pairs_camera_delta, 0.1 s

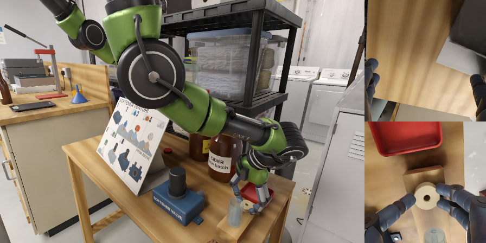R 191 243 556, -1 95 32, 67 24 -70, 27, tips 0 -22 144, 12 22 146, -12 23 146. L -225 -60 1010, -1 95 32, -54 26 -80, 126, tips 0 75 145, 12 -74 147, -12 -74 147. Base. Camera 453, 1 -95 -32

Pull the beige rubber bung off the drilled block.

R: position x=+0 y=+0 z=+0 grip=-15 thumb thumb_x=+0 thumb_y=+16 thumb_z=-6 index index_x=+0 index_y=-15 index_z=-5 middle middle_x=+0 middle_y=-16 middle_z=-5 | L: position x=+0 y=+0 z=+0 rotation rx=+0.0 ry=+0.0 rz=-0.1
